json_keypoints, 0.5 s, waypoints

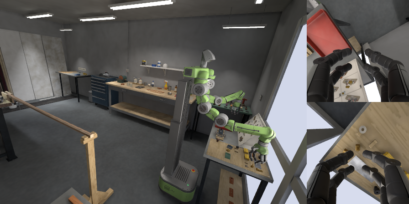R 609 -260 60, 0 0 -100, -70 71 0, 17, tips 19 -16 147, 18 17 146, -18 16 147, -18 -16 147. L 441 475 176, 0 0 -100, 54 84 0, 26, tips 18 21 146, 18 -21 147, -18 -21 147, -18 21 147. Base. Camera 278 -1432 766, -44 84 -32, 87 49 8
{"right": {"points": [608.4, -260.4, 179.8, 621.9, -273.3, 59.8, 595.7, -246.9, 59.8], "thumb": [18.5, -15.7, 146.6], "index": [18.4, 17.5, 146.3], "middle": [-18.4, 16.0, 146.7], "ring": [-18.4, -15.9, 146.6]}, "left": {"points": [441.6, 475.6, 295.8, 453.6, 494.3, 175.7, 428.8, 456.1, 175.9], "thumb": [18.4, 21.0, 146.3], "index": [18.4, -20.6, 146.7], "middle": [-18.4, -20.6, 146.7], "ring": [-18.4, 20.6, 146.7]}, "base": [0.0, 0.0, 0.000]}

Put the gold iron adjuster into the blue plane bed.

{"right": {"points": [609.2, -259.3, 159.0, 620.6, -271.3, 39.0, 598.1, -247.0, 39.0], "thumb": [18.5, -15.0, 146.1], "index": [18.4, 14.8, 146.7], "middle": [-18.4, 14.6, 146.2], "ring": [-18.4, -14.5, 146.1]}, "left": {"points": [441.4, 475.4, 295.8, 453.6, 494.2, 175.8, 428.8, 456.0, 175.9], "thumb": [18.4, 21.1, 146.3], "index": [18.4, -21.0, 146.8], "middle": [-18.4, -21.0, 146.8], "ring": [-18.4, 20.9, 146.8]}, "base": [0.3, 0.0, 0.001]}
